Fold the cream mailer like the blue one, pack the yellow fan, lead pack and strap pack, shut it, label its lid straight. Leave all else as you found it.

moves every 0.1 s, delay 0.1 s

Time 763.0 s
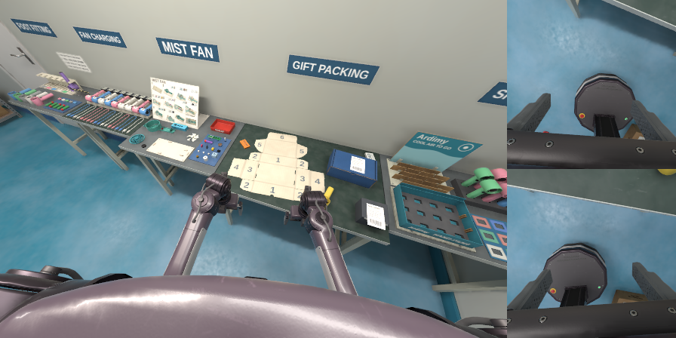C552 R549685316500600500599500490110e555627225 L470675325500600500599500490110e445627239 E505552

R500499499 L500499499
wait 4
B505500499
B511500498
B518500497
L500501502 B525500495
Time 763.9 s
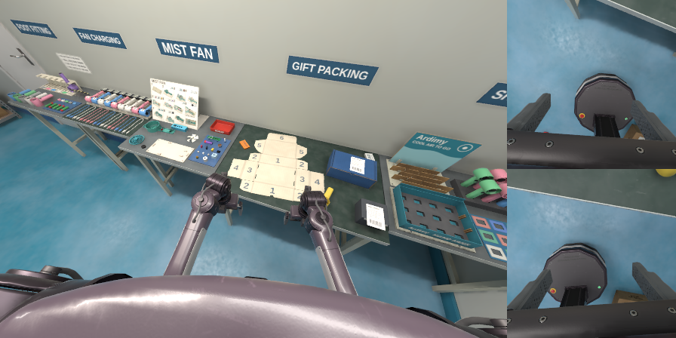C552 R549685316500600500599500490110e555627227 L470674326500600500599500490110e445627240 E505552

B532500494
B537500493
B541499493
B545499492
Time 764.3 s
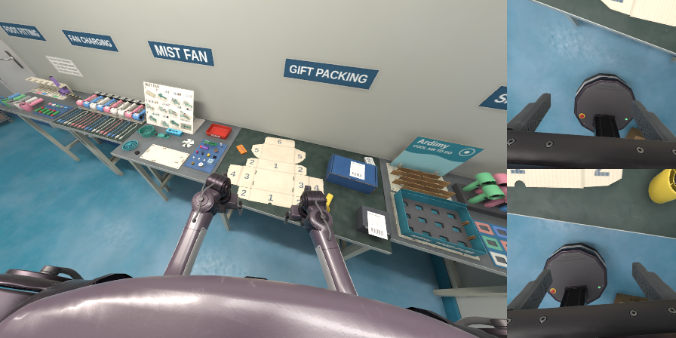C552 R549685316500600500599500490110e555627226 L470675326500600500599500490110e445627240 E505552

B549499491
B552500490
B553500490
B554499490
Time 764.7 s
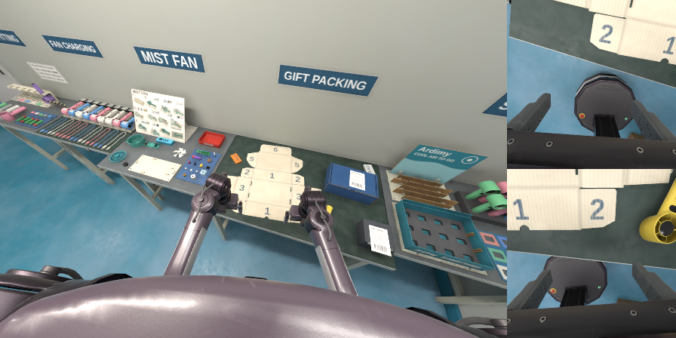C552 R549685316500600500599500490110e555627228 L470675325500600500599500490110e445627242 E505552

B554499490
B553499490
B551500491
B549500491
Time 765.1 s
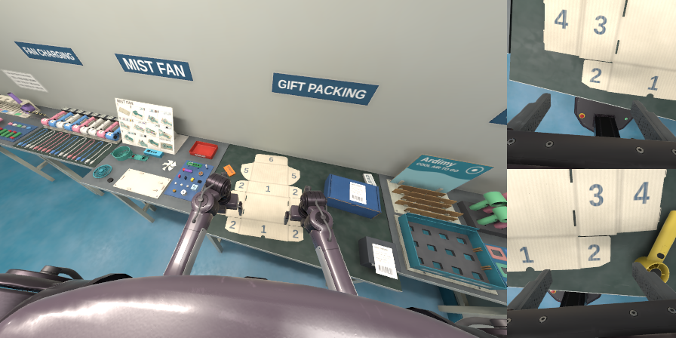C552 R549685315500600500599500490110e555627227 L470675325500600500599500490110e445627241 E505552

B545500492
B541499492
B536499493
B530500494
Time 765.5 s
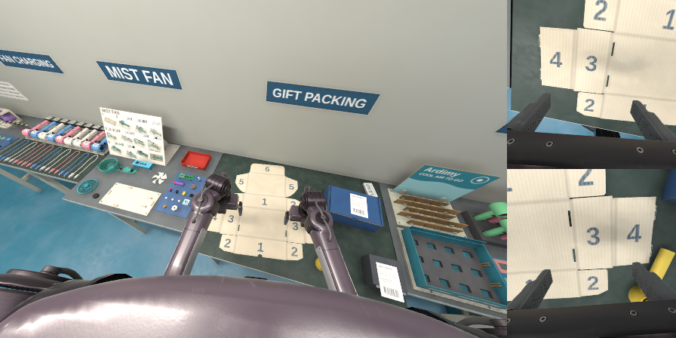C552 R549685315500600500599500490110e555627224 L470675324500600500599500490110e445627238 E505552

B524500496
B518500497
R499499498 B511500498
hold
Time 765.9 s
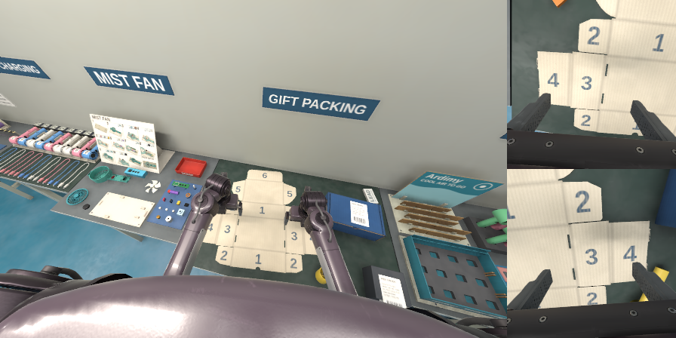C552 R549685315500600500599500490110e555627224 L470675324500600500599500490110e444627238 E505552

hold
hold
hold
hold
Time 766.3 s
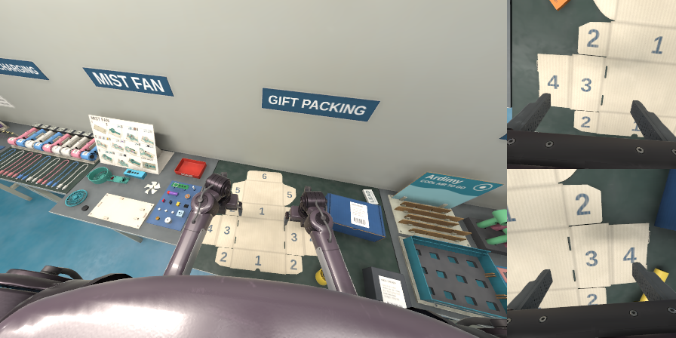C552 R549685315500600500599500490110e555627225 L470674325500600500599500490110e445627238 E505552

hold
hold
hold
hold
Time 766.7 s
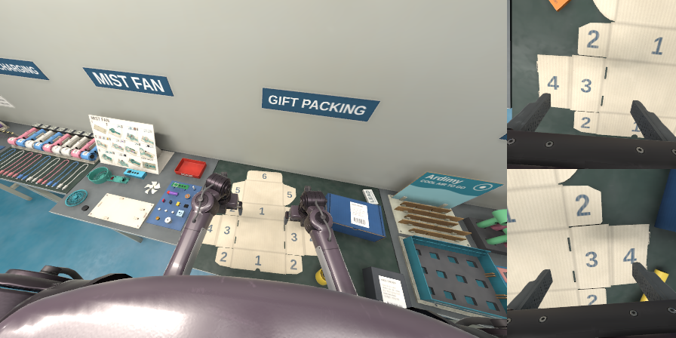C552 R549685316500600500599500490110e555627225 L470675325500600500599500490110e445627238 E505552

E498501
E485511
E466525
E454534
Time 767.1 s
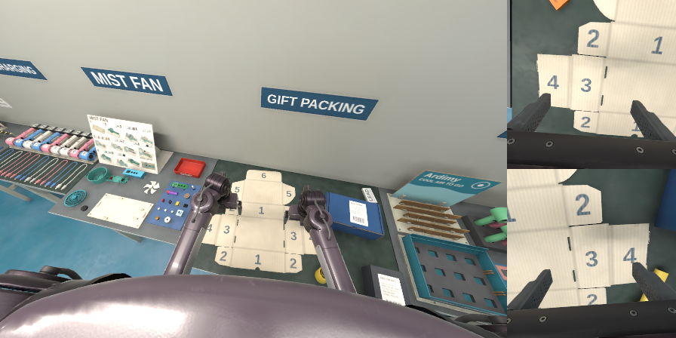C553 R548685317500600500600500492110e555627226 L469674325500600500600500491110e445627238 E505553

E460529
hold
R500499499 L500499499
hold
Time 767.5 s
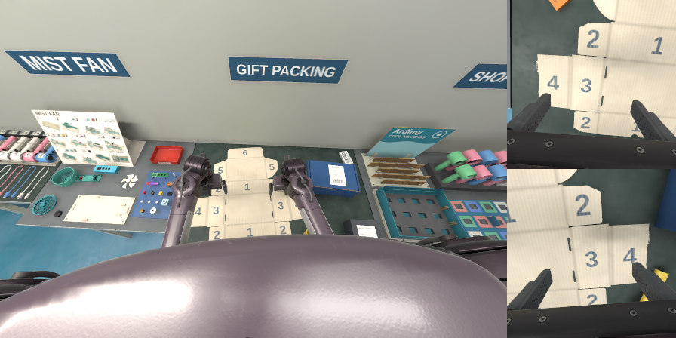C560 R533683325500600500600500508110e555625237 L453672320500600500600500508110e444625231 E495560

hold
hold
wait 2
L500499501501500500500
L501496506503501501500
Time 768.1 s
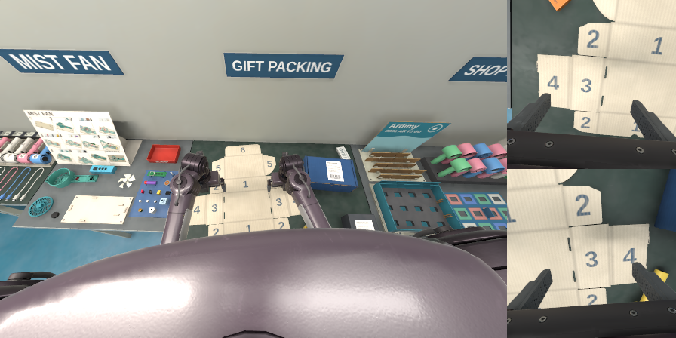C560 R531683326500600500600500510110e555624238 L452672320500600500600500509110e444625230 E494560

L503491515507502503500
L506486524512503505500
L510482530516504505500
L516479532518505504500
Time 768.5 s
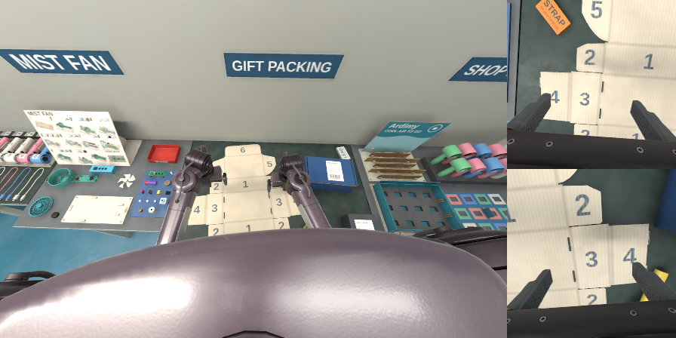C560 R531683326500600500600500510110e555624238 L454668328495599513600504506110e439624233 E494560

L522478529519507503500e468494521
L527481523519509501500e462491523
L530488511516511499500e458487521
L529497497512512497500e457483519
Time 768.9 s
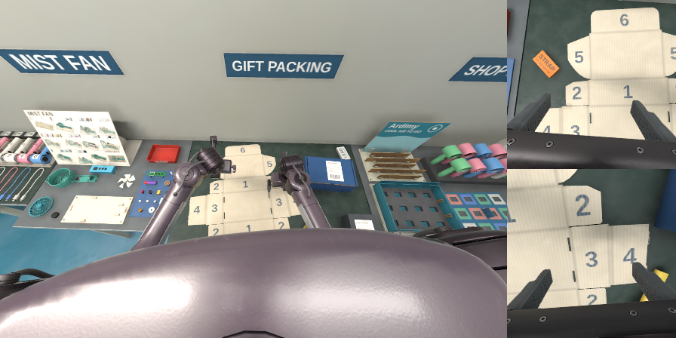C560 R531683326500600500600500510110e555624238 L465659340495591541600508496110e424622241 E494560

L523507482506512495500e456478518
L513519468499511495500e457474516
L499529456493509495500e459471513
L485534446487506497500e461470509
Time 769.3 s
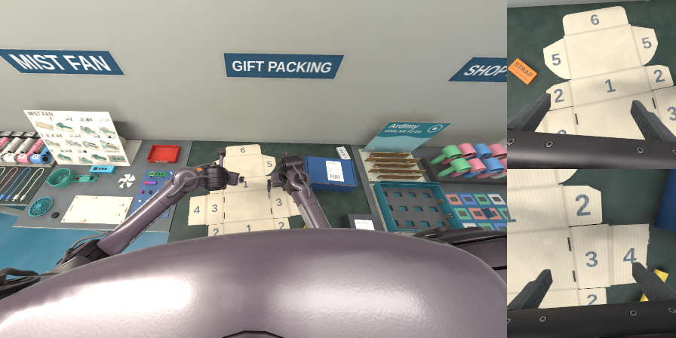C560 R532683326500600500600500510110e555624238 L473665331507589546598502480110e405612249 E494560

L471534439483502499500e465469506
L461530437481498501500e469469503
L456525439480495503500e474472501
L457519444482493504500e479474500
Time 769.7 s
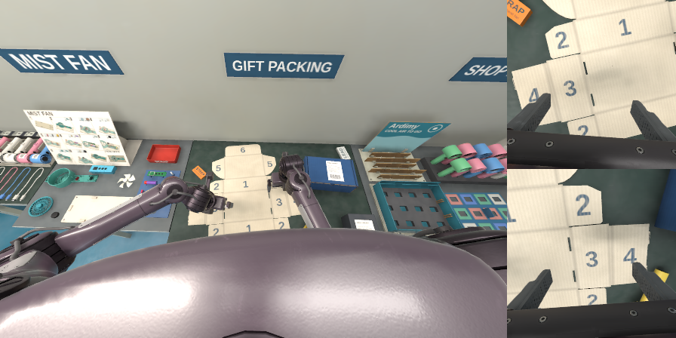C560 R532683326500600500600500510110e556624238 L459679305508597523598497480110e389598251 E494560

L461513451484492504500e484479499
L469507462487493504500e488484499
L480503475492496503500e494490500
L490501487496498502500
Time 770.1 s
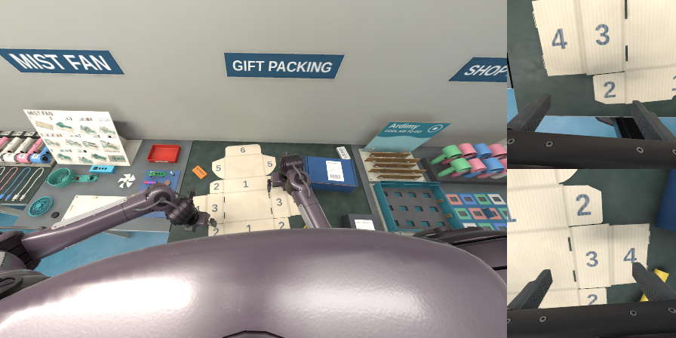C560 R532683326500600500600500510110e556625238 L443684287501600502600499491110e381588250 E494560

hold
hold
hold
hold
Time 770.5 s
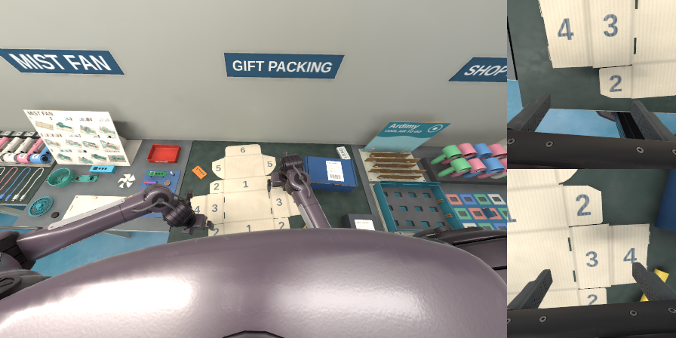C560 R532683326500600500600500510110e556624238 L441684285500600500600500492110e380587250 E494560

L501499499
hold
L502499499
hold
L501499499
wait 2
R500499501501500500500
R498496507503499499500
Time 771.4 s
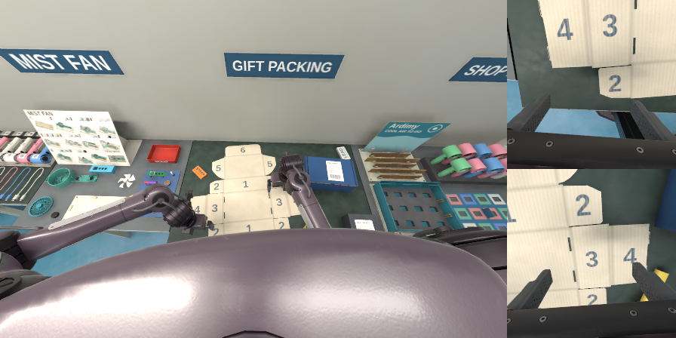C560 R532683326500600500600500510110e556624238 L442684285500600500600500492110e380587250 E494560

R496491515507498498500
R493486522511498498500
R489481527514497498500
R484478530516495498500e520498519
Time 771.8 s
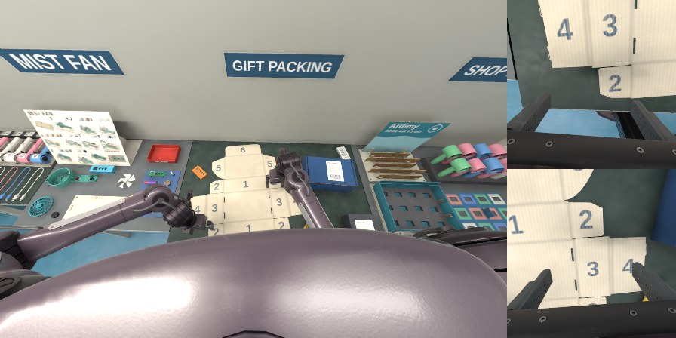C560 R529679332503599510599496511110e559624241 L442684285500600500600500492110e380587250 E494560

R479475529517494500500e524496523
R474475524518493502500e527493524
R470478517517491503500e529490525
R470483507514490505500e530487526
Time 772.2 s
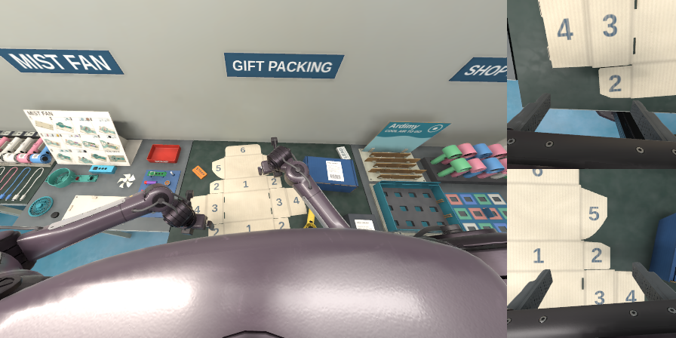C560 R518668346501593538598491520110e573621253 L442684284500600500600500492110e380587250 E494560

R472490495510489506500e532484526
R478498482505489506500e533481524
R488508471500490506500e533478522
R501516462495491505500e533475520
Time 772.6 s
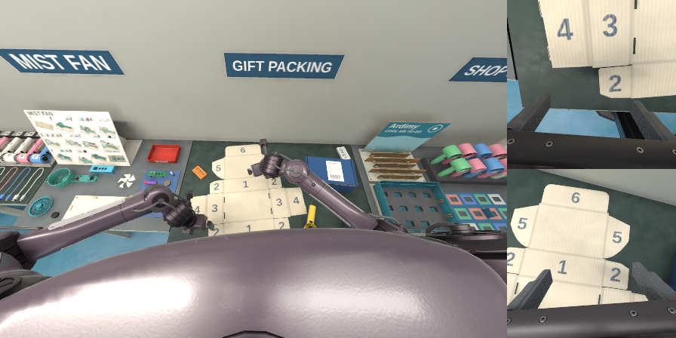C560 R508665344489587548594494532110e585615262 L442684284500600500600500492110e380587250 E494560

R514523455490493502500e531473517
R527526451486497499500e528472515
R538525449484500497500e526472512
R546523449482503495500e524474508
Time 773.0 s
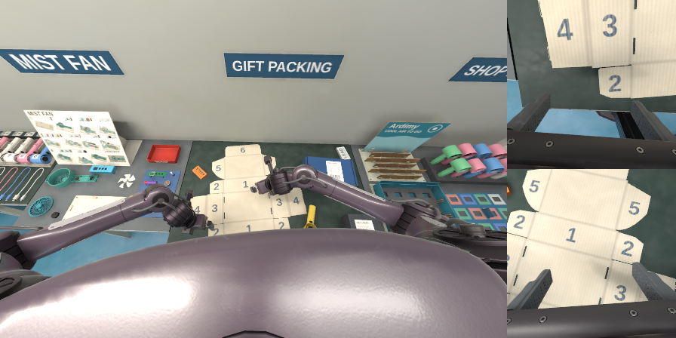C560 R513674325482592536591502541110e599603269 L442684284500600500600500492110e380587250 E494560

R549519452483505494500e520475506
R549514457484506493500e517478504
R545509462486507493500e514481503
R538505469489506493500e510485502
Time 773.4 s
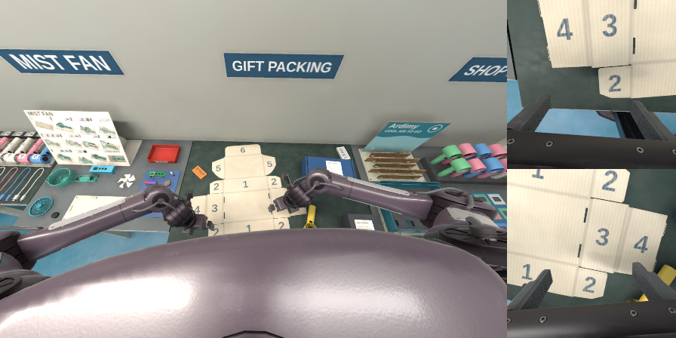C560 R533682305491599513594504534110e609592271 L441684284500600500600500492110e380587250 E494560

R528502477492505494500e506490501
R517500486495503497500e503494501
R507500493497501499500
hold
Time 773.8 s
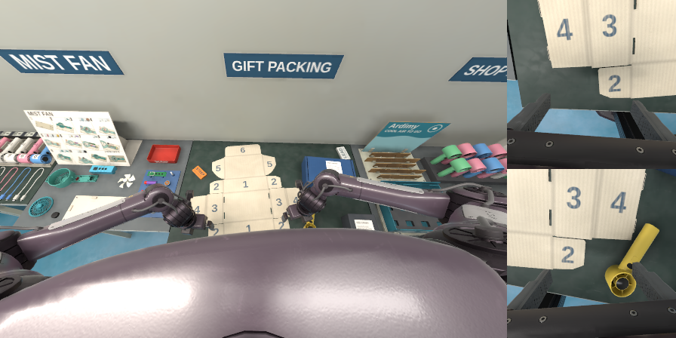C560 R545684295499600501596500527110e612586271 L441684285500600500600500492110e380587250 E494560

hold
hold
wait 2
R500499498
hold
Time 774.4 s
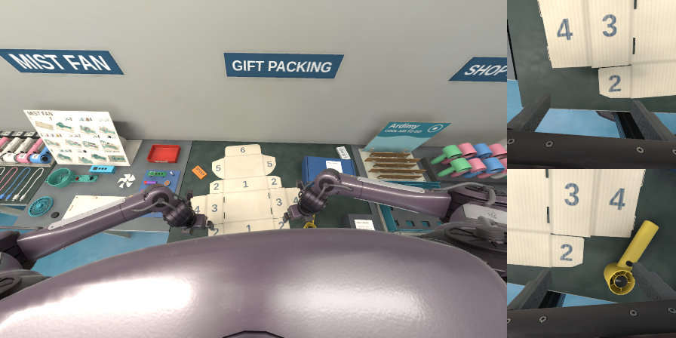C560 R546684294500600500596500527110e612586271 L441684285500600500600500492110e380587250 E494560

hold
R501507499500500500460 L500507499500500500460
R501515499500500499460 L500515498500500500460
R500519499500500499460 L500519498500500500460
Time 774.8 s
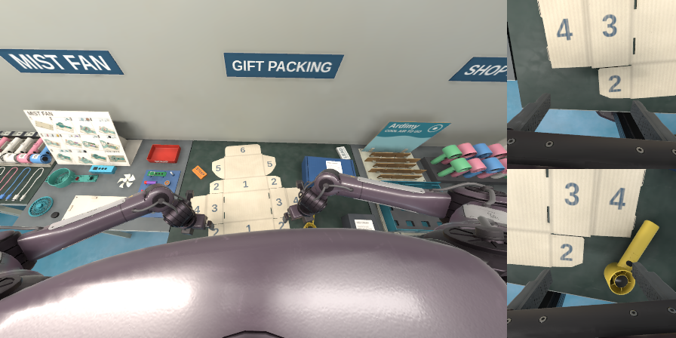C560 R546685294500600500596500527110e612587271 L441685285500600500600500492110e380588250 E494560

R500520500501500500500 L499520499
R501520499 L499520499
R500520499501500500460 L500520499500500500460
R500519499500500500460 L500519499500500500460
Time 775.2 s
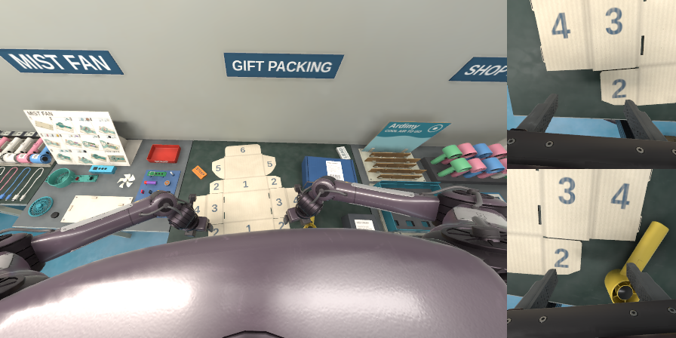C560 R546694294500600500596500527087e610590271 L441694284500600500600500492083e382591249 E494560

R501519499500500500460 L500519499500500500460
R500519499500501500460 L499519499500500500460
R500517499501501500460 L500517499501500500460
R500509500501500500471 L500509499
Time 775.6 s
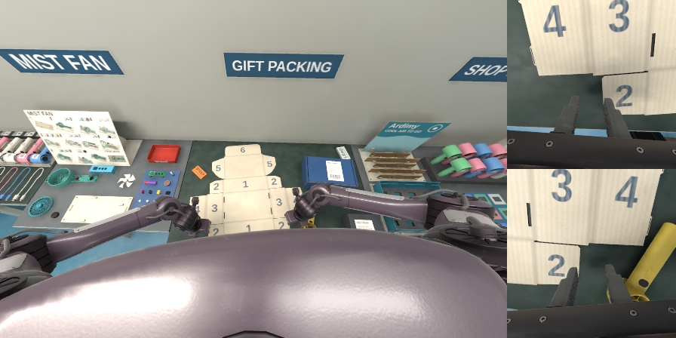C560 R546703294501600500597499526029e608594270 L441703284500600499600500492025e384594250 E494560

R501502499 L500502499
L500500499500500500500
hold
R500501499 L500500499
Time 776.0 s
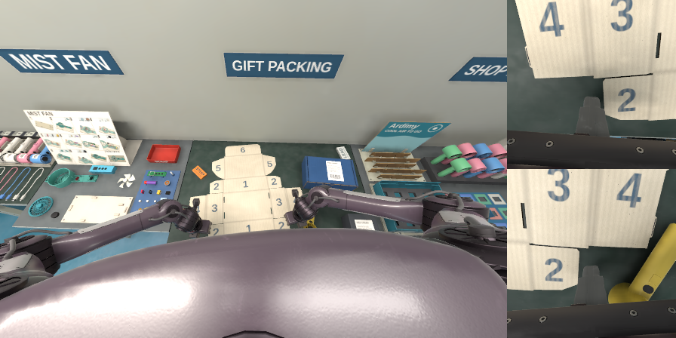C560 R546705294501600500597499526000e607595270 L441705284500600500600500492000e385595250 E494560

R500507499 L500506499
R500513499 L500513499
R499513499 L501513499e506504505
R499509499 L501509500
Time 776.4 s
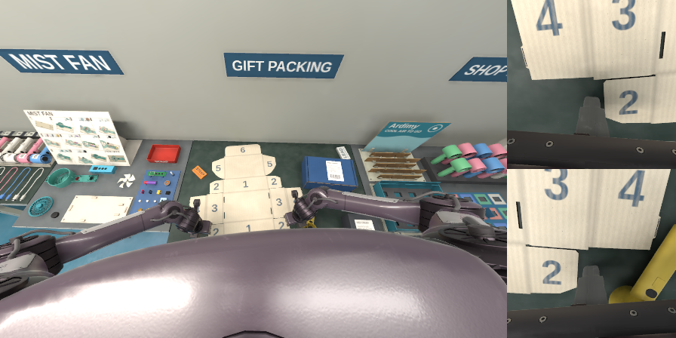C560 R546708294501600500597499526000e606596270 L441708284500600500600500492000e386596250 E494560

R500505499 L501505500
L500502499
hold
hold
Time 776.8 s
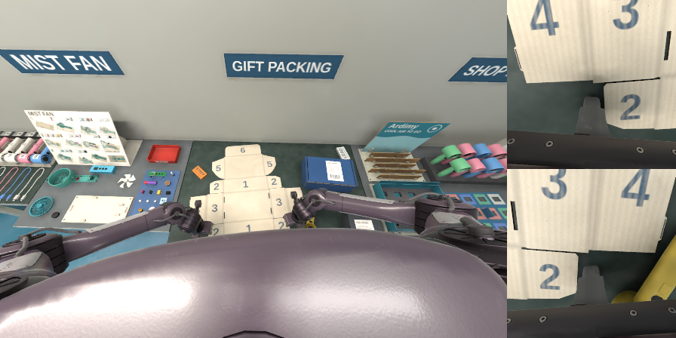C560 R546711294501600501597499526000e605597271 L441711285500600500600500492000e387597251 E494560

R497502499 L503501499
R494502498 L506501499
R491502498500500501500 L509501500
R489501498 L510501500
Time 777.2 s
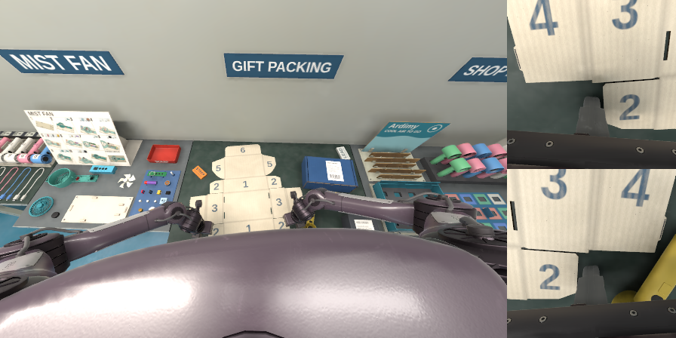C560 R546711294502600501597498526000e604598271 L442711285499600500600501492000e388598251 E494560

R491501498
R495500499501500501500 L503500500501500499500
R495499499504500503500 L503498500505500498500
R495497499509500506500e512491495 L503497500510500496500
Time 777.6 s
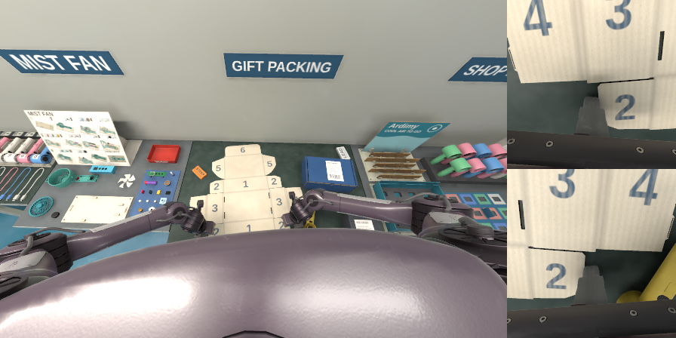C560 R544711294501600502596499526000e604598271 L443711284499600501600501492000e388598252 E494560

R495496499513500509500 L503496499514500494500
R495495499515501510500 L504494498516499494500
R495493498512506509500 L505493498514494494500
R495492497508511507500 L505492498509489494500
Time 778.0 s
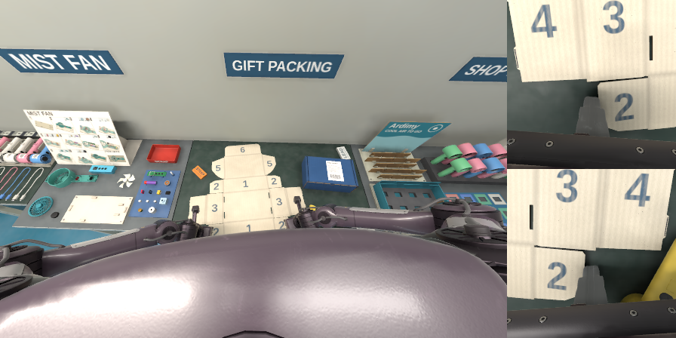C560 R544709294490597522597505522000e611592265 L444709285506597523600495496000e382593244 E494560

R494492497504515506500 L505492499505485495500
R494493498502516506500 L505493500503484495500
R495495499501511504500 L505495499501489496500
L504497499
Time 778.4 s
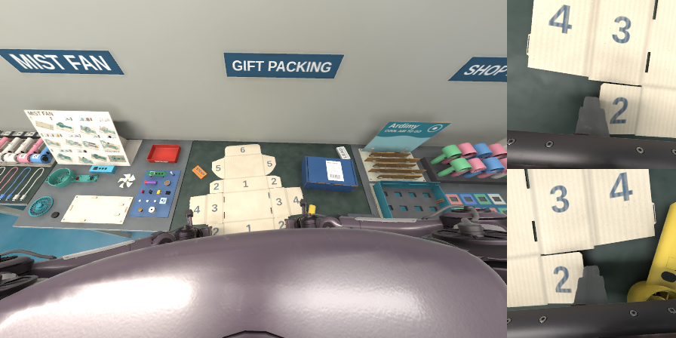C560 R543707293489596528599510504000e613592262 L444707284506596529598489515000e381593241 E494560

hold
hold
R493490499500500504500 L506491500501500497500
R489482498500500507500 L511482500501500494500
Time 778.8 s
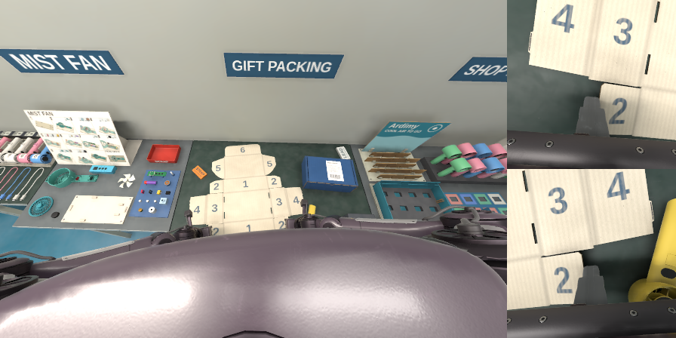C560 R543706293489595528599511502000e613592262 L444706284506596529598489516000e381593240 E494560

R483478498500500508500 L517478501501500492500e494490501
R477478497499499508500 L523479501501501492500
R467483496497497509500 L532483502499503491500
R462491497494496509500e491508510 L537490503496504490500
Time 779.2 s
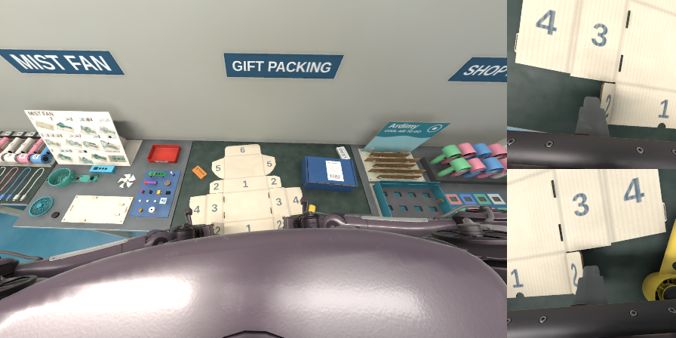C560 R535697293479594526598521503000e615589261 L452697285516594529596479515000e378589240 E494560

R463499497491494509500e486512515 L537499504493507489500
R466508497489492509500 L533508504491509489500
R470515496488492511500 L529515502490507487500
R475520496488494513500 L526520501491505485500
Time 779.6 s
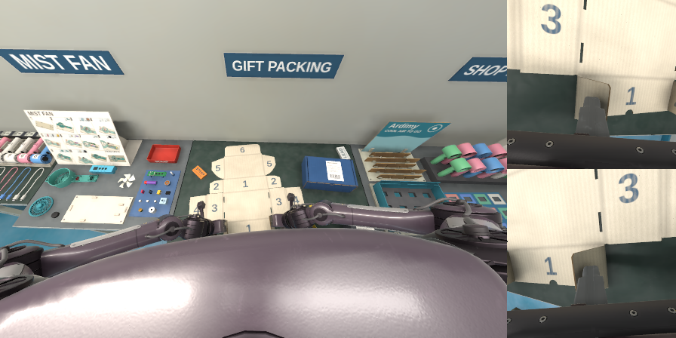C560 R518700291461592507592538508000e608595267 L469699286537592514592461509000e385596246 E494560

R481522496491496511500 L520522500493504488500
R487521498494497507500 L513521500495503492500
R493512498497498503500 L507512499498502496500
R499502499 L501502499
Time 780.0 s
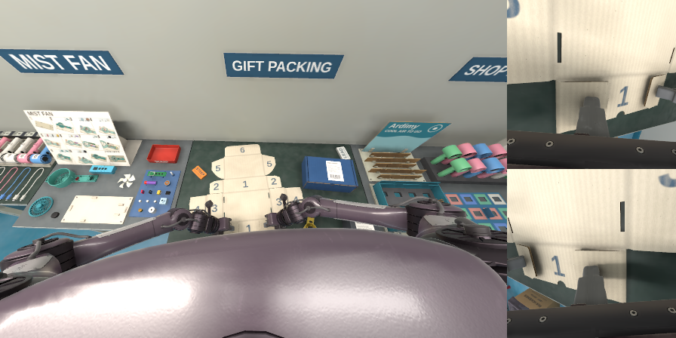C560 R512708290451587496587549508000e602600269 L475708287549587504587451508000e390601249 E494560

R504492500502501497500 L496491499501499503500
R510481500504502493500 L490481498502498507500e488488500
R518475501505502489500 L482476498503498512500
R525475501506502486500 L476476497504498515500
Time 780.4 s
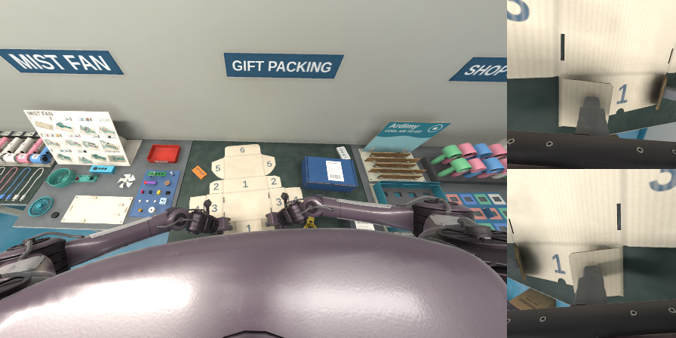C560 R515702290457590500590543508000e604599269 L472702286543590507590457508000e388599249 E494560

R531480502505501485500 L469480496503499516500
R535486505504501485500 L464486498501500516500
R533494516502499487500e503490509 L464494509499501513500
R527501529501497490500 L468501523498502510500
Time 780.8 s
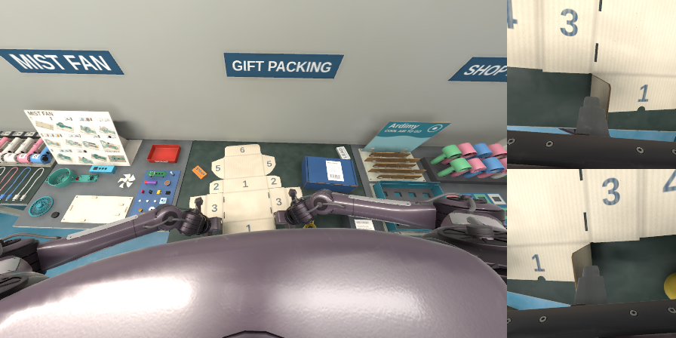C560 R531695295480598507598519510000e610591270 L456695288519598510598480508000e382592249 E494560

R518506540499497493500 L475506536498503507500
R510508545498496495500 L482508543498504505500
R506508547499495495500 L485508545497505505500e517506530
R506508547499495495500 L485508545498505504500e520505533
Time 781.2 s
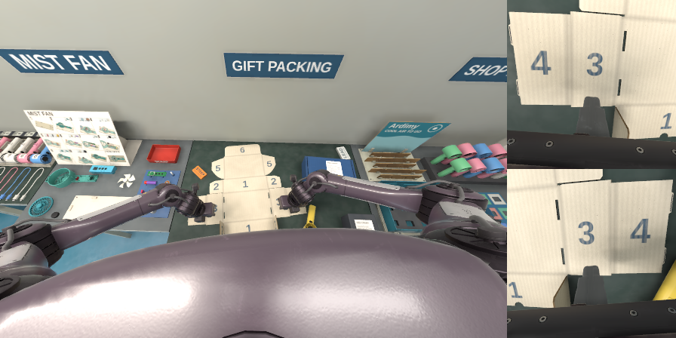C560 R536697311488599505598511515000e606592275 L448698302511599506599488504000e385593255 E494560

R506508547499496495500 L485508544498505504500
R506508547499496495500 L485508544498504505500
R506507546499495495500e465501529 L486508544498504505500
R506507545499495495500e462498529 L486508543498505504500
